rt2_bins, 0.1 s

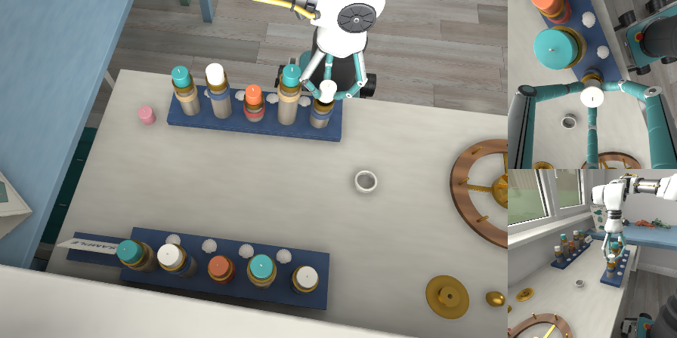R 356 -56 144, 0 1 -100, -57 82 0, 30, tips 0 -21 198, 18 11 198, -19 11 199. Base. Camera 812 -128 779, -38 -8 -92, -14 99 -3

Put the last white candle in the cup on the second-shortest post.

0 128 128 127 128 128 128 233 128 128 128 128 128 128 128 128 128 128 128 128
